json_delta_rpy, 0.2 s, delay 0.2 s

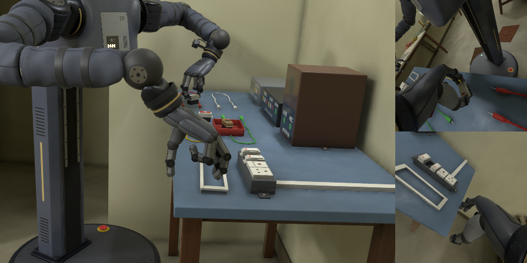R 580 -351 73, 0 0 -100, 84 54 0, 73, tips 15 3 125, 24 90 126, 6 91 125, -10 40 66, -22 39 60. L 235 293 65, 0 0 -100, 29 96 0, 38, tips 15 -19 124, 23 -73 126, 5 -73 126, -10 -40 59, -21 -40 54. Base. Camera 933 -1065 391, -42 86 -29, 89 46 6

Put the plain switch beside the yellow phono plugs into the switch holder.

{"left": {"position": {"x": 5.5, "y": -6.0, "z": 10.0}, "rotation": {"roll": 0.0, "pitch": 0.0, "yaw": 2.0}, "grip": 0.25, "little": {"little_x": -0.4, "little_y": -1.0, "little_z": -0.7}}}
